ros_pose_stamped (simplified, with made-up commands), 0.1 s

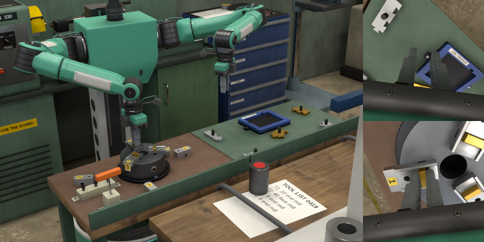R 608 -148 95, 1 1 -100, 99 11 1, 9. L 500 293 182, -1 0 -100, -59 81 0, 20. Camera 2175 -732 937, -82 40 -42, 45 89 -3
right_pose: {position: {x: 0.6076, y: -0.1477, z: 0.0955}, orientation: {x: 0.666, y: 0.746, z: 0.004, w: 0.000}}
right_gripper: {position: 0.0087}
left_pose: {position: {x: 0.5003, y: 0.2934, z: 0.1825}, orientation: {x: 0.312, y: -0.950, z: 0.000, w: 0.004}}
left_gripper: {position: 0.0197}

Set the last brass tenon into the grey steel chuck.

right_pose: {position: {x: 0.6085, y: -0.1479, z: 0.0951}, orientation: {x: 0.666, y: 0.746, z: 0.000, w: 0.000}}
right_gripper: {position: 0.0237}
left_pose: {position: {x: 0.5014, y: 0.2929, z: 0.1829}, orientation: {x: 0.311, y: -0.950, z: 0.000, w: 0.004}}
